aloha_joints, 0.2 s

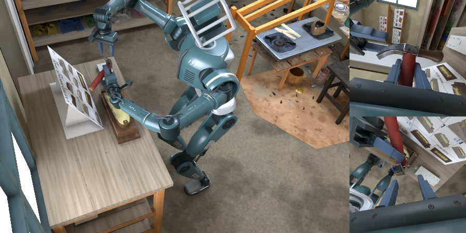R joints 123 39 -98 88 -63 103 4, 462 -190 332, -1 3 -100, 73 -68 -3, 46. L joints 86 21 -97 85 18 28 155, 490 -144 265, -1 -100 4, 4 -4 -100, 31. Torso joints 352. Base. Camera 763 1140 1476, -30 -57 -77, -91 40 7
[1.494, 0.368, -1.685, 1.483, 0.310, 0.491, 2.705, 0.28, 2.143, 0.678, -1.714, 1.538, -1.104, 1.789, 0.063, 0.42, 0.352, 0.000, 0.000, 0.000]

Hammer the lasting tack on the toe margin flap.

[1.491, 0.367, -1.683, 1.483, 0.311, 0.491, 2.703, 0.01, 2.134, 0.661, -1.735, 1.564, -1.102, 1.742, 0.090, 0.42, 0.353, 0.000, 0.000, 0.000]
